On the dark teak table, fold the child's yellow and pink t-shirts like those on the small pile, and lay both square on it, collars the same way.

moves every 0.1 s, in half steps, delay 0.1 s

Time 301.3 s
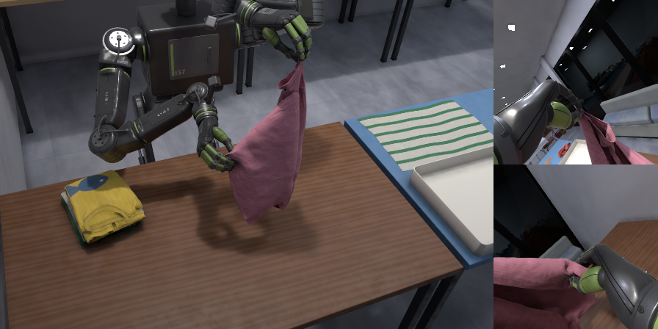C543 R506719490577537448444499417001t516541622i521558625m504557624r487554621l473556609e418738525 L540648502560567455447575540000t515457622i521443625m504445624r488448621l472446610e554659580

R468476518506484513500 L505500536500506500500
R471474518506484513500 L504500534501506501500
R474474519506482513500e466472493 L504500534501508501500e526498522
R475476517506482513500e466472493 L504502531500508500500e524492529
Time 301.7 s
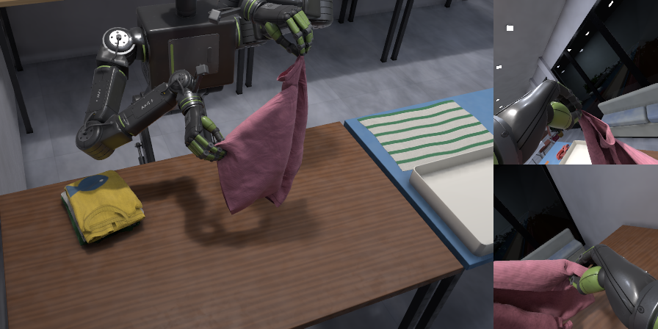C543 R499714494579547460456498410001t516541622i521558625m504557624r487554621l473556609e410734523 L541648509557567452448574542000t515457622i521443625m504445624r488448621l472446610e560659584

R478478517506482513500e473476495 L503500530500506500500e521490529
R479480516505482512500e478478496 L502500528500506500500e517492525
R484482515499484511500 L500500524500506500500e513490523
R487484512494484511500 L500500521501504501500e510490520
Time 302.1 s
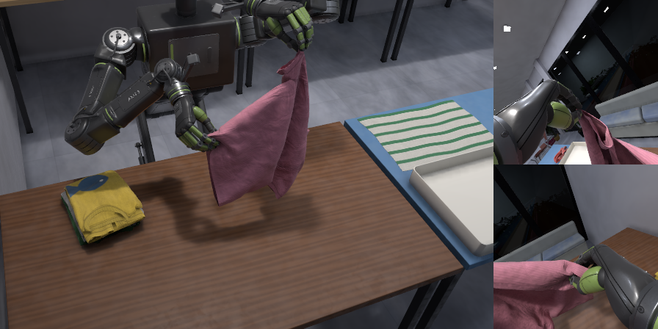C543 R494710498578557475470499405001t516541622i521558625m504557624r487554621l473556609e403727522 L542649515554567449451575545000t515457622i521443625m504445624r488448621l472446610e566657591

R490486512490482509500 L502498520e506490519
R488486511488484508500 L501498518503502500500e506490519
R488486511487484509500 L499498517503504500500e506490519
R490486512487482509500 L499498517e506490519
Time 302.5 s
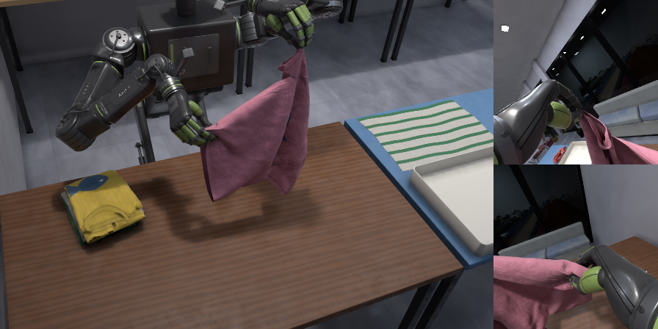C543 R491707501577561480482490402001t516541622i521558625m504557624r487554621l473556609e397725522 L542649519553568449452574548000t515457622i521443625m504445624r488448621l472446610e568655595

R491488511490482509500 L501500516501502501500e505492517
R492490510490484509500 L501498516e505492517
R492490510487484509500 L501498516501502501500e505492517
R494490508488484508500 L501498513501504501500e505492517
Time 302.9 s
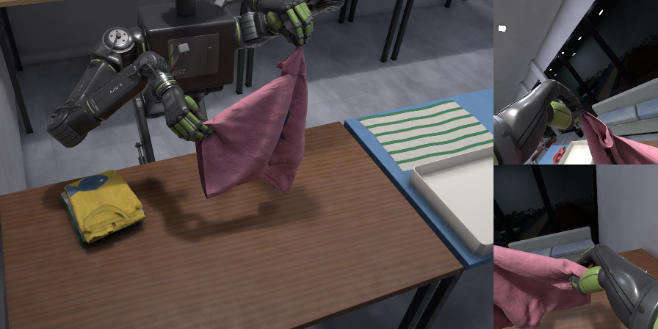C543 R489705503575565484497480402001t516541622i521558625m504557624r487554621l473556609e392723523 L542650522551568448452573549000t515457622i521443625m504445624r488448621l472446610e569653599

hold
R498496504499498501500
hold
L500498503
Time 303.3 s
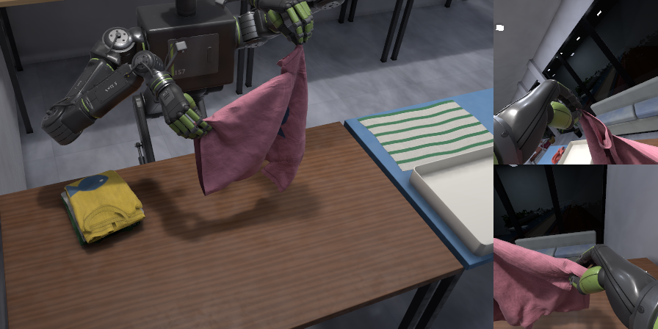C543 R489704503573566486503477403001t516541622i521558625m504557624r487554621l473556609e390723524 L542650523550569448453572550000t515457622i521443625m504445624r488448621l472446610e569652601

hold
hold
R498494504494492503500 L500498508
R495492507490486507500 L499498511500502500500e502492514
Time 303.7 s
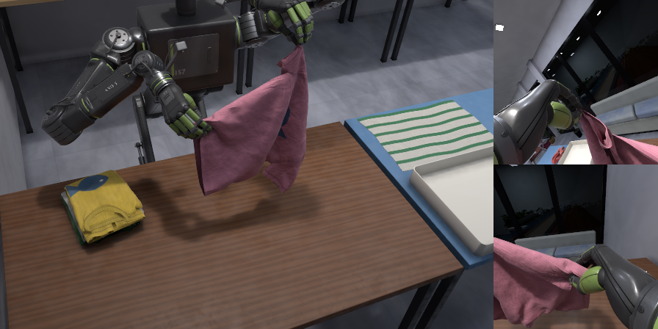C543 R489704503573566486502477403001t516541622i521558625m504557624r487554621l473556609e390723524 L542650523550569448453572550000t515457622i521443625m504445624r488448621l472446610e569652601

R494490508487484509500 L501498513501502501500e500488521
R494488511487482509500 L501498513501502501500e502492520
R494490508488482511500 L501498513501504501500e505498514
R495490507488484511500 L501498513
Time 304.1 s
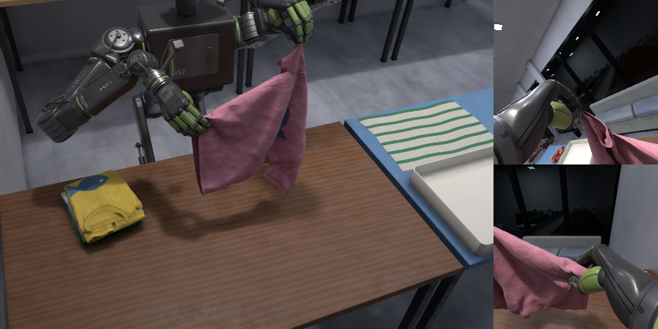C543 R487703505570570489518468407001t516541622i521558625m504557624r487554621l473556609e385721525 L542650525549570447453572552000t515457622i521443625m504445624r488448621l472446610e570651605

R495490507488484508500 L499500511501502501500
R495490510488482508500 L499500511501502501500
R494490511488482508500 L499498514501504501500
R494490511487484509500 L499496514
